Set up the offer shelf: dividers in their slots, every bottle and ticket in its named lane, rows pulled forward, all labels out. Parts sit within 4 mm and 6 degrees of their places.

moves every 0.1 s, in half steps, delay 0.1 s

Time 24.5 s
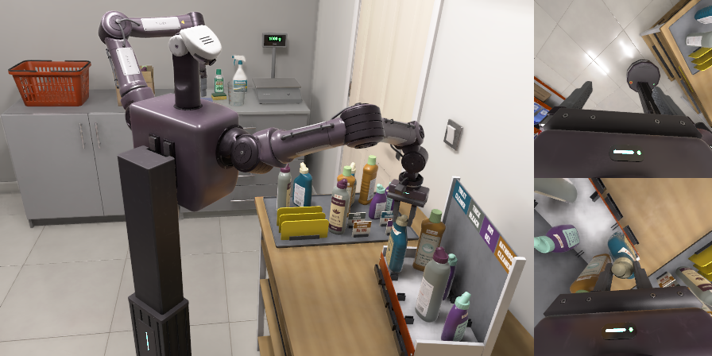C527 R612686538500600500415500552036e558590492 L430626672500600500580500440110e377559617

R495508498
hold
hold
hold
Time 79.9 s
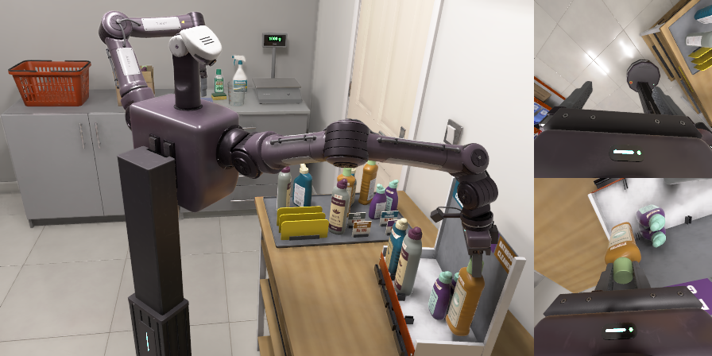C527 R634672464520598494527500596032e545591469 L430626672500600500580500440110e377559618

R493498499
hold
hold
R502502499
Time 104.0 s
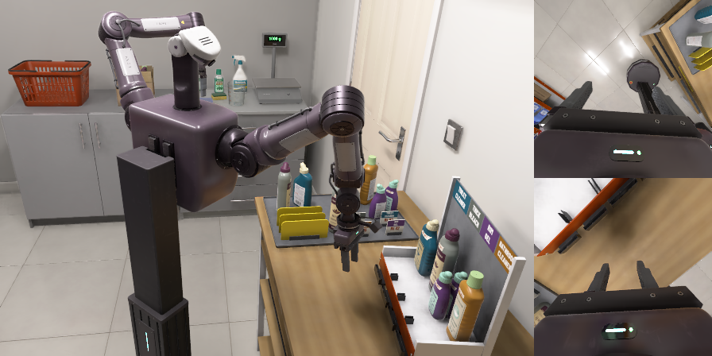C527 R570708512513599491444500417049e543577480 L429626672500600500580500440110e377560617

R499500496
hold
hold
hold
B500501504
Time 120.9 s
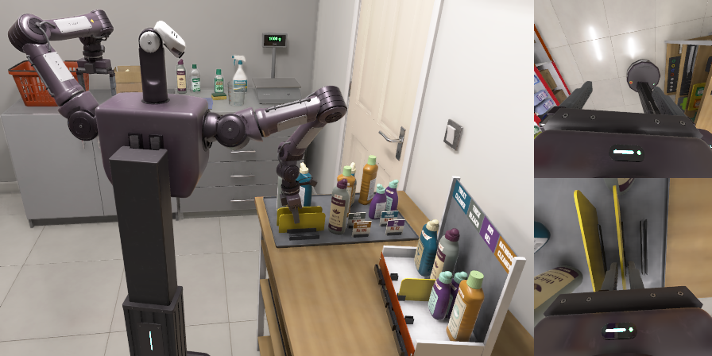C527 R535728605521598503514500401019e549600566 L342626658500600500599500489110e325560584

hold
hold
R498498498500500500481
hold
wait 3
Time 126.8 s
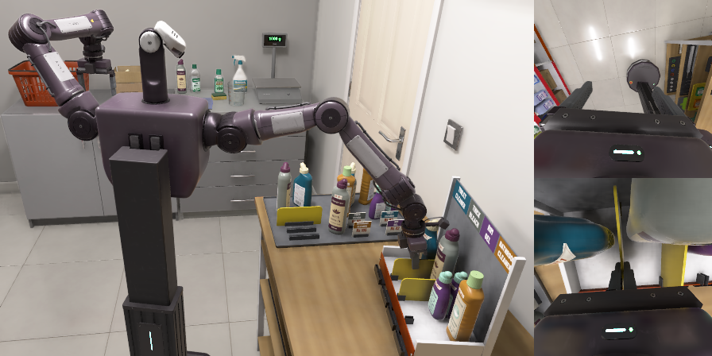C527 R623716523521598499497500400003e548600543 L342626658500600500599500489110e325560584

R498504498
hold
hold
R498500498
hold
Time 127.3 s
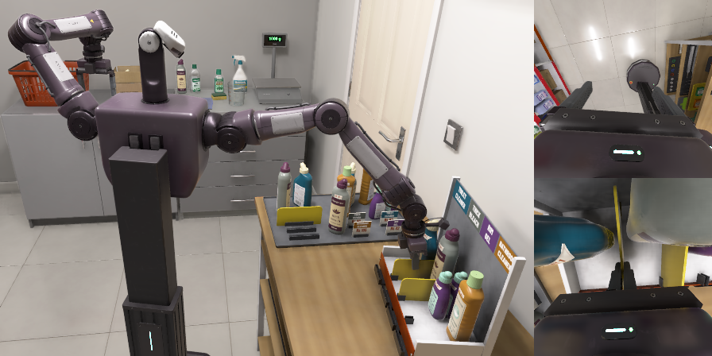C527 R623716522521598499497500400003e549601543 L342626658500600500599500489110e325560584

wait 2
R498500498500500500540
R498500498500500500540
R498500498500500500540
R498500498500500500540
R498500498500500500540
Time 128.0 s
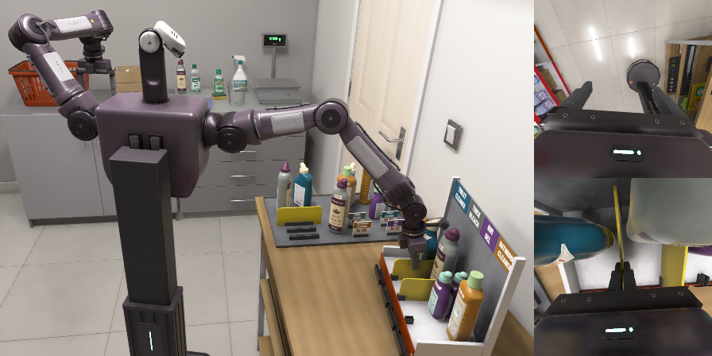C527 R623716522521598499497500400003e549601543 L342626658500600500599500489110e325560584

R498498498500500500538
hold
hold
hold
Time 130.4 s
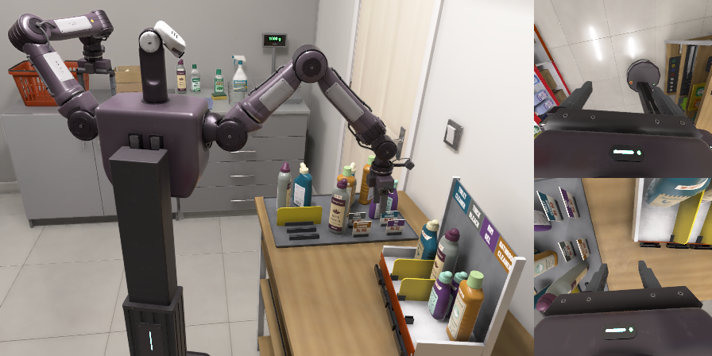C527 R598686567507600500511500401055e531568559 L342626658500600500599500489110e325560584

R447466591499492504500
R447470589499492504500e480482499
R445472590501492506500e494494477
R447476589501492506500e506502479
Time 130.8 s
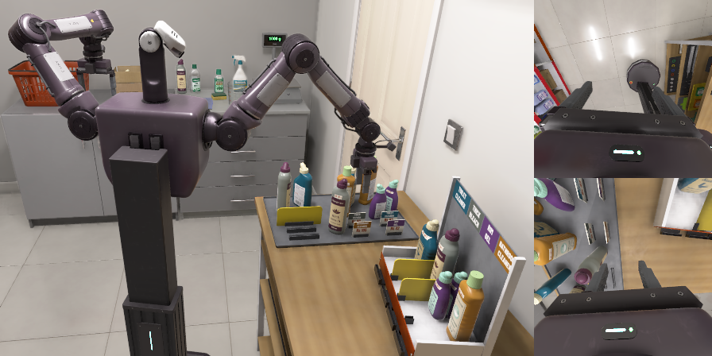C527 R587679587504600500517500401055e524562562 L342626658500600500599500489110e325559584

R450482583499492506500e514512486
R458486574499494504500e522518491
R469490554500496502500e521518495
R481494531500498502500e516514499
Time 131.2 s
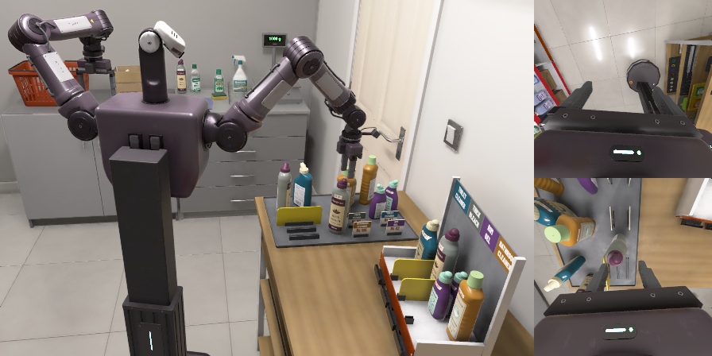C527 R577676605501600500522500402055e527564558 L342626658500600500599500489110e325560584

Re510510500
R496498499
hold
hold
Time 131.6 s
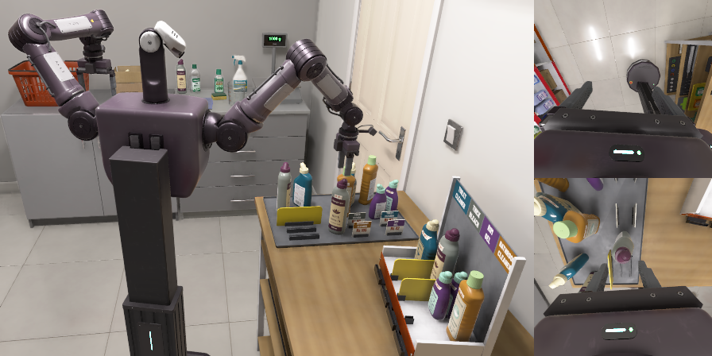C527 R575675608500600500522500403055e529566557 L342626658500600500599500489110e325560584

R498508498
R498522498e518516499
R498536498e529528495
R498546498e529532499
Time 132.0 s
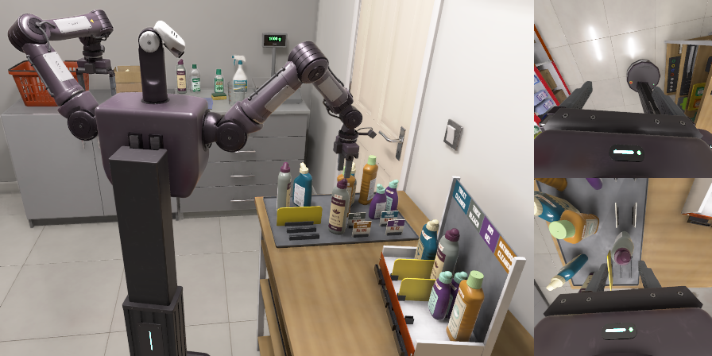C527 R575679608500600500522500402055e530567557 L342626658500600500599500489110e325559584

R498546498
R498540498
R496530497
R496522497
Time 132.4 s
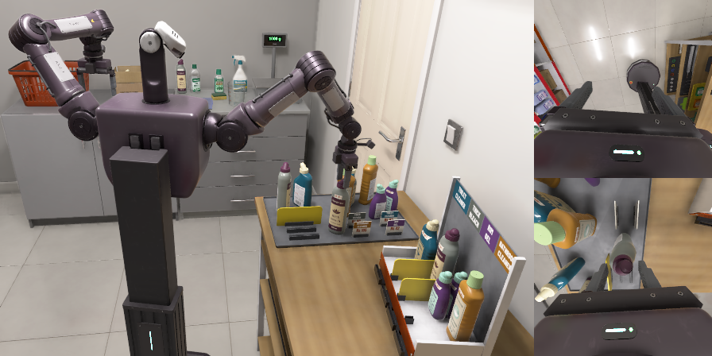C527 R576689608499600500522500403055e536573557 L342625658500600500599500489110e325560584

hold
R496500497
hold
hold
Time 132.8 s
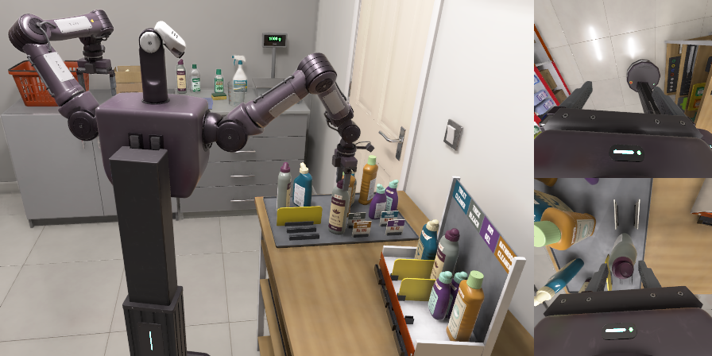C527 R575691608500600500522500403055e537575558 L342626658500600500599500489110e325560584

hold
hold
hold
R496498499
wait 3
R496498497500500500478
hold
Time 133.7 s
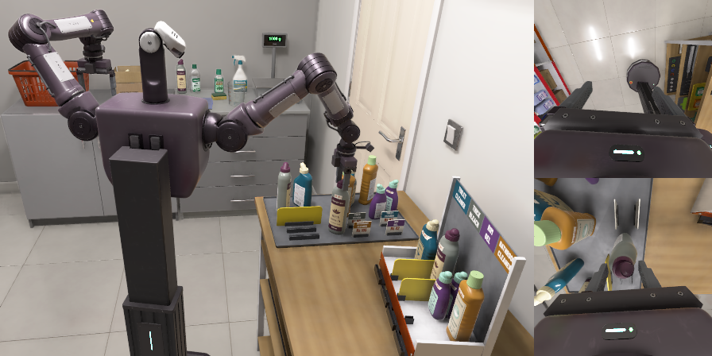C527 R575691608500600500522500403055e537575558 L342626658500600500599500489110e325560584

hold
hold
hold
hold
R498490498
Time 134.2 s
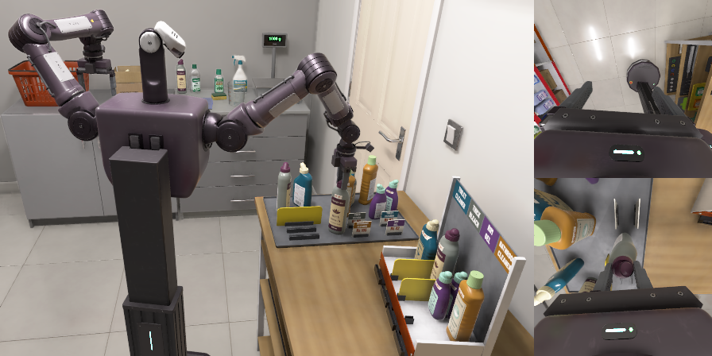C527 R575691608500600500522500403037e537575558 L342626658500600500599500489110e325560584

R498476498
R499460496
R497452493
R495454479500506498500
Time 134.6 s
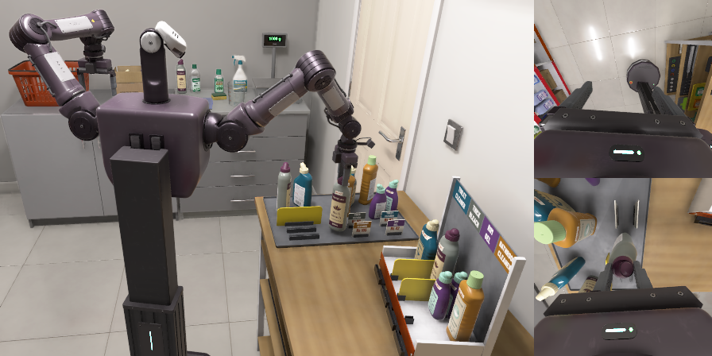C527 R575686608499600500522500403037e535573557 L342626658500600500599500489110e325560584

R497468459500512498500
R503484434500518500500e494498448
R512490411500522500500e494502438
R519492396500526500500e483494443
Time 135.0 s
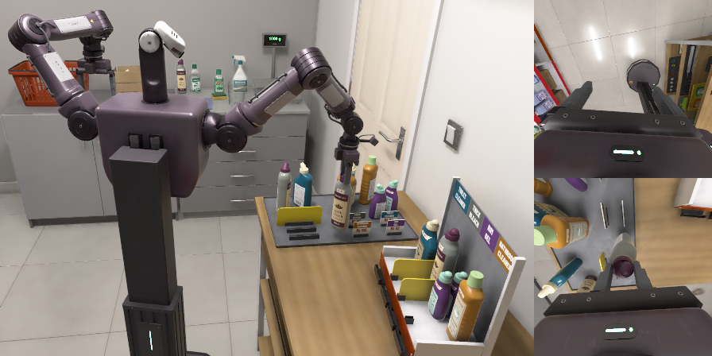C527 R576681597500600500512500401037e532570549 L342626658500600500599500489110e325560583

R522490390500528500500e477490452
R522490392500528500500e478492458
R523488394498528498500e479494464
R524488392498528498500e481496469
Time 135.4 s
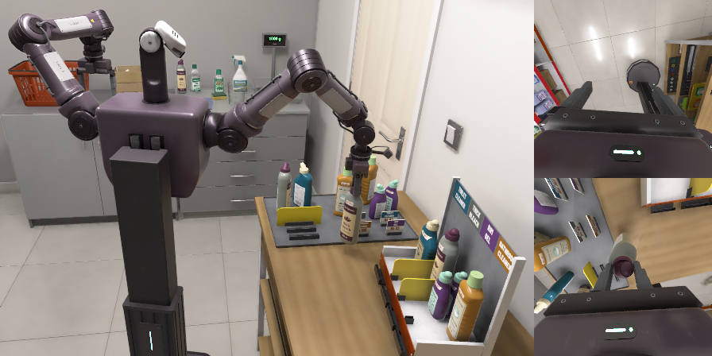C527 R582680574500600501490501400037e527568536 L342625657500600500599500489110e325559584

R524490392500528500500e484500471
R526490391500526500500e488502476
R528490391498526500500
R526486391498526498500
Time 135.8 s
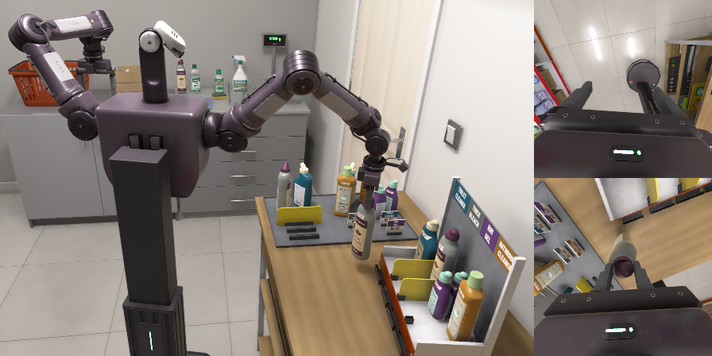C527 R588678550500600500470500405037e523568529 L342626658500600500599500489110e325560584

R522484392500524498500
R517478393500524500500
R513470395498526500500
R517464408498524498500
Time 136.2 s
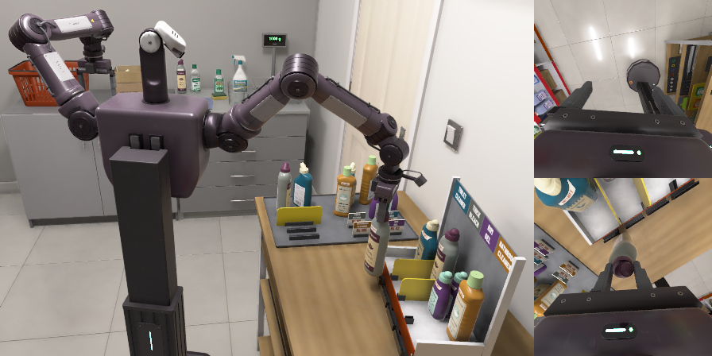C527 R593675527499600501452500412037e522569524 L342625657500600500599500489110e325560584

R526464429500522498500
R530472452500518500500
R529484474498512500500
R518492491498506500500
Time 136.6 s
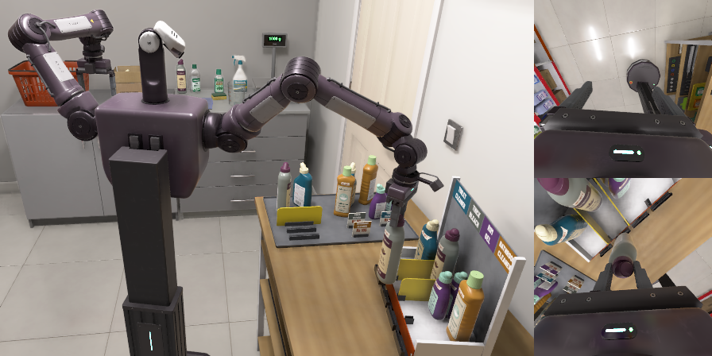C527 R599669513500600501439500421037e523571524 L342626657500600500599500489110e325560584

R505494497
hold
hold
hold
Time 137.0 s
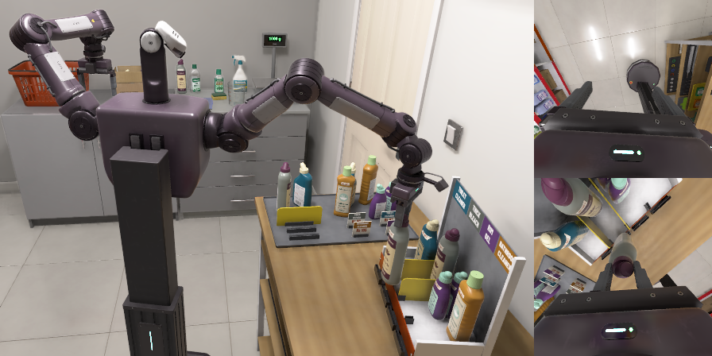C527 R601669512500600500438500422037e525572525 L342626658500600500599500489110e325560584

hold
R500498500
hold
hold
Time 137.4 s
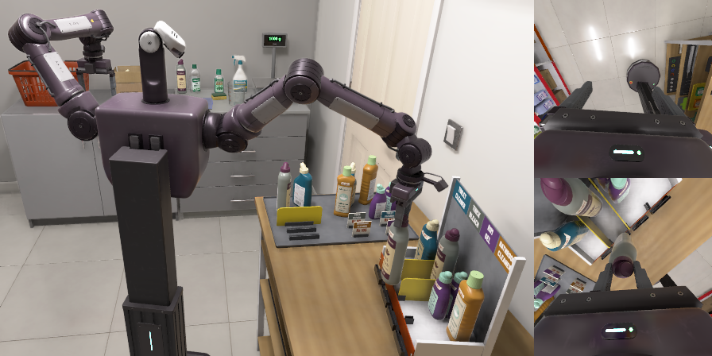C527 R601669512500600500438500422037e525572525 L342626658500600500599500489110e325560584

R496496497
hold
hold
R509494495500504500500
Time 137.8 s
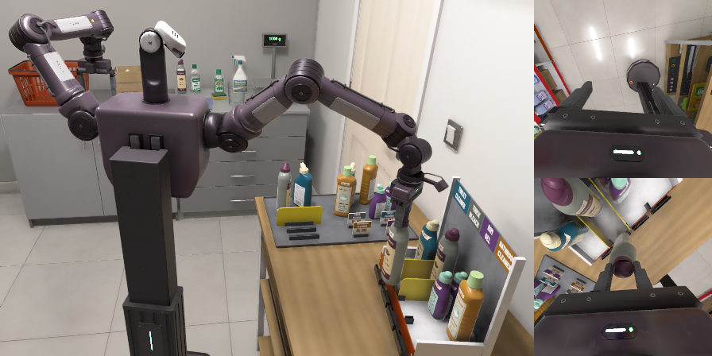C527 R601669512500600500438500422037e525572525 L342626658500600500599500489110e325560584

R523494494500508500500
R548496494500512500500
R568500495500514500500
R574506496500514500500
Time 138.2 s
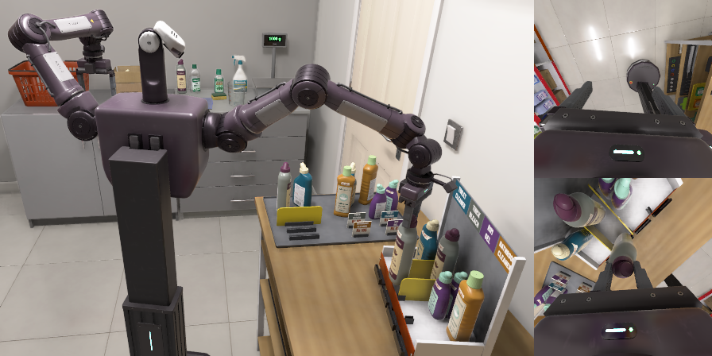C527 R609669512499600500433500426037e530576527 L342626658500600500599500489110e325560584

R568512495500512498500
R552516494498508498500
R535518496
R519520497
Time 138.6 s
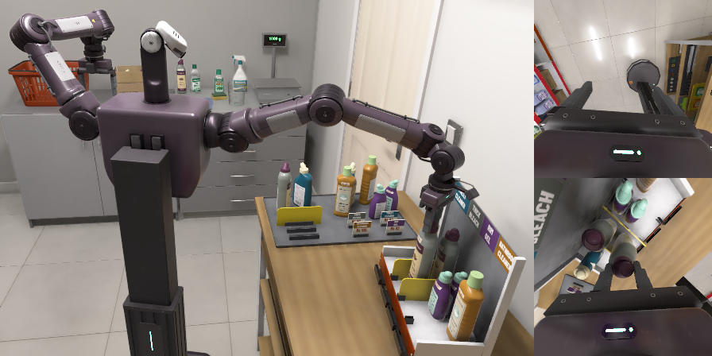C527 R623673511499600500427499431037e542590533 L343625658500600500599500489110e325560584

R507520497
R502518498
R498514498
hold
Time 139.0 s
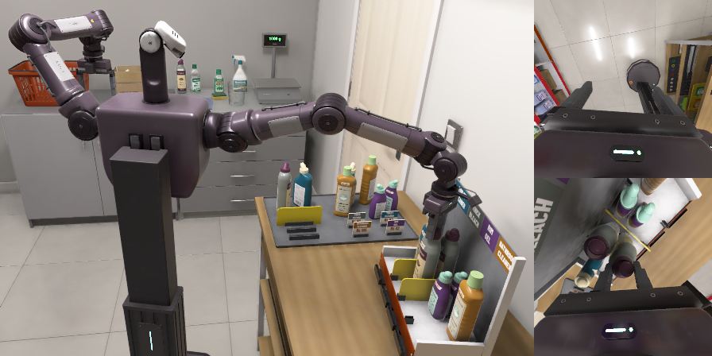C527 R625678511499600500427499431037e545597535 L342626658500600500599500489110e325560584

hold
R496498499
hold
hold
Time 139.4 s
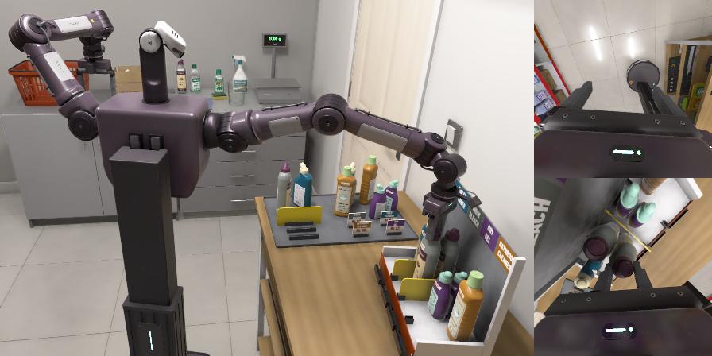C527 R625679511500600500427500431037e545597535 L342626658500600500599500489110e325560584

hold
hold
R496500497502500500510
hold
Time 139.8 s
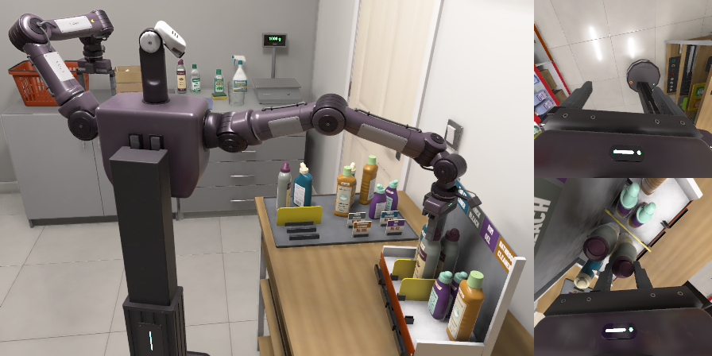C527 R625679511500600500427500431037e545597535 L342626658500600500599500489110e325560584

hold
R498500500500500500500
R498500500
hold
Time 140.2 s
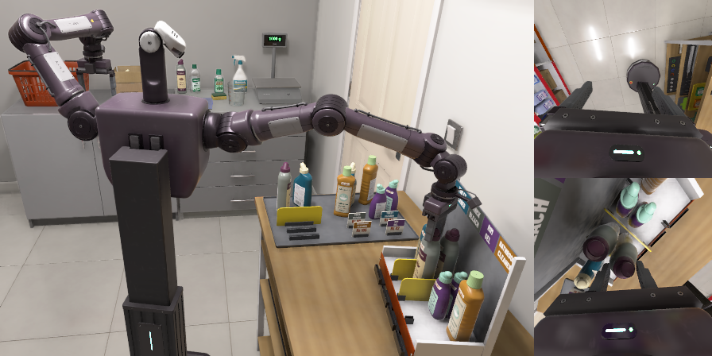C527 R626679511500600500427500431047e545598535 L342626658500600500599500489110e325560584

R496492497
R496480497
R496464497
R496450497
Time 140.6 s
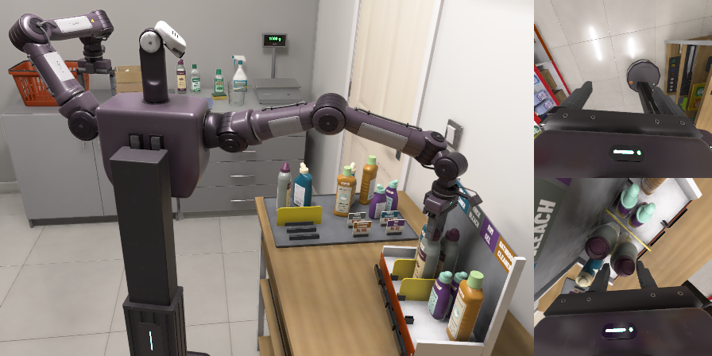C527 R626676511499600500427500431047e545597535 L342626658500600500599500489110e325560584

R494446501
R490458511502504502500
R485474528505508505500
R481494552507514505500
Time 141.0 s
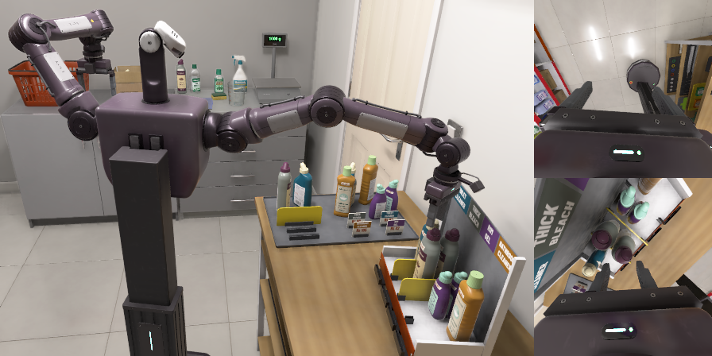C527 R624667513499600501426500433047e544592536 L342626658500600500599500489110e325560584

R474510573509518506500
R467516592509522506500
R463516601507526505500
R463514603507526505500
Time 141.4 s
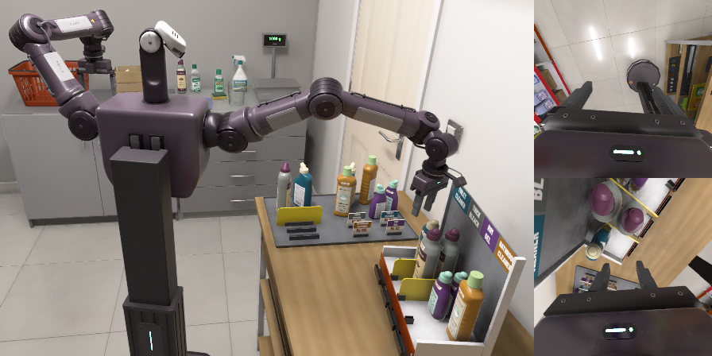C527 R619669531495600508417500445047e542587537 L342626658500600500599500489110e325560584

R465514604510524504500
R465512604510524504500
R465510604508524503500
R465510606508524503500
